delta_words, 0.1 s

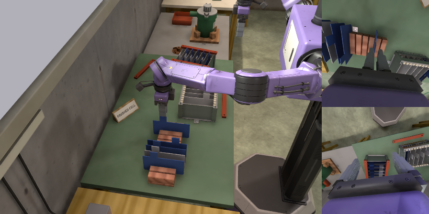R 368 652 1294, 0 100 0, -21 0 -98, 94. L -8 795 867, 1 100 1, 18 -1 98, 13. Base. Camera 944, -1 66 75, 100 2 0

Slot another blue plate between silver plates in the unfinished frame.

R right 0 L left 1 down 29 near 2 tipaway 0 B500500500
